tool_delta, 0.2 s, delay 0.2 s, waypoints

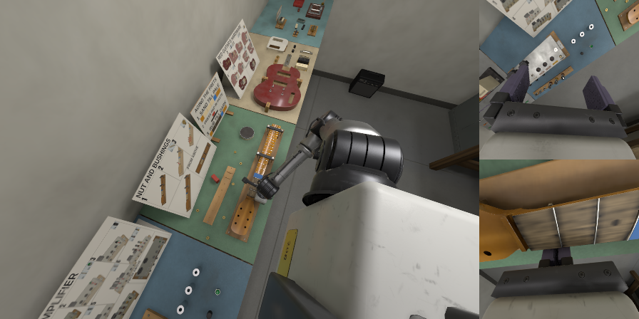R 103 862 189, -9 100 3, 36 0 93, 4. L -261 356 -362, -18 95 25, 93 8 36, 94. Base. Head -69 66. Camera 890, 0 91 41, 100 0 0

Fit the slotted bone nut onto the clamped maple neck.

R495500500500500500496 L500500500 B500500500 E500500
